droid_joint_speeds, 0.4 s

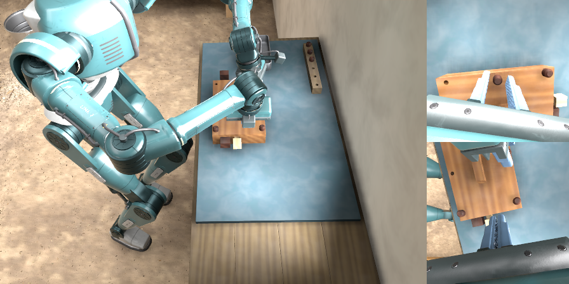R joints 84 27 -81 81 -80 84 -56, 504 -59 917, -12 32 -94, 94 33 0, 3. L joints 77 27 -80 99 65 -91 71, 503 78 881, 26 1 -97, 3 -100 0, 30. Torso joints 340. Base. Camera 714 -782 1756, -25 58 -77, 94 34 -5

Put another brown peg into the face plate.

[0.00, -0.01, 0.00, -0.01, 0.00, 0.00, 0.00, 0.94, 0.08, 0.09, 0.09, -0.01, 0.11, -0.09, -0.07, 0.72, 0.000, 0.000, 0.000, 0.000]
